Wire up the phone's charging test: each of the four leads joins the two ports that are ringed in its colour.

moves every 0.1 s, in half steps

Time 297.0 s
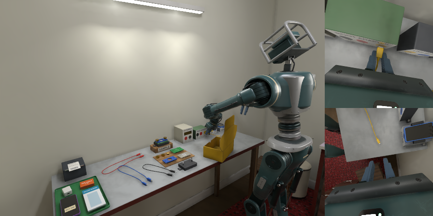C513 R676606649466591475441500581027e755565620 L589641624474588540583499555016e574568537

R499502502 L489500514
L488500516
L488500516
L487500518
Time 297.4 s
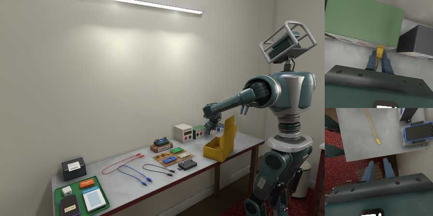C513 R676606649466591475441500581027e755565620 L588641625474588540583499555016e575568538

L485500521
L481500526
L479500530
L498502503502500501500
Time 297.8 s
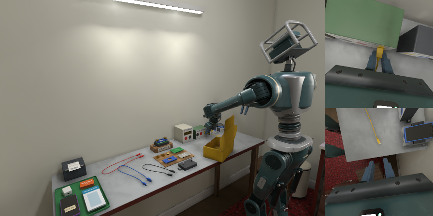C513 R676606649466591476441499581027e755565620 L588641625474588539583500555016e575568539

hold
L498502503
hold
hold
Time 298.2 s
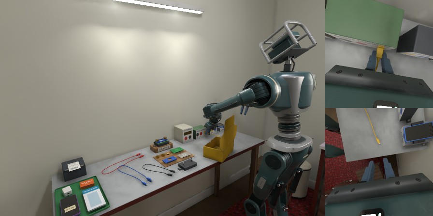C513 R676606649466591475441500581027e755565620 L588641625474588540583500556016e575568538

hold
L499502502500500500500
hold
hold
hold
L500500500
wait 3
L500500500500500500511
hold
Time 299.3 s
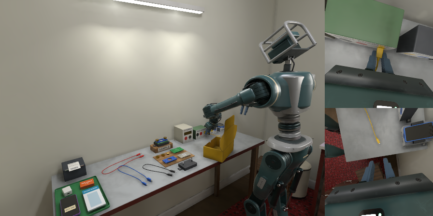C513 R676606650466591475441500581027e755565620 L588641625474588540583500556017e575568538

hold
hold
L501498498
L507480488502504501500
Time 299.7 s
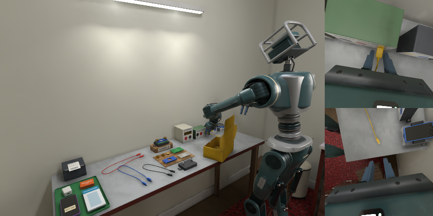C513 R676606650466591475441500581027e755565620 L589641625474588540583500556027e575568538

L517462473502510501504
L542462448500522500500
L568474432500534500505
L590492445498544499500
